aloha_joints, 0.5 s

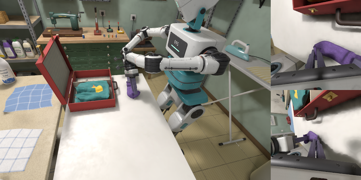R joints 49 67 -75 107 126 -45 20, 390 -134 39, 2 82 -57, -19 -56 -81, 4. L joints 87 -12 -108 69 -84 104 95, 378 5 37, -12 50 -86, 20 -83 -51, 9. Torso joints 347. Base. Camera 618 729 681, -24 -74 -63, -96 26 7
[1.511, -0.213, -1.884, 1.209, -1.468, 1.807, 1.653, 0.07, 0.853, 1.170, -1.308, 1.864, 2.196, -0.794, 0.349, 0.03, 0.347, 0.000, 0.000, 0.000]

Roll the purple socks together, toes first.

[1.499, -0.250, -1.889, 1.153, -1.472, 1.808, 1.634, 0.05, 0.851, 1.170, -1.307, 1.864, 2.200, -0.794, 0.345, 0.00, 0.347, 0.000, 0.000, 0.000]
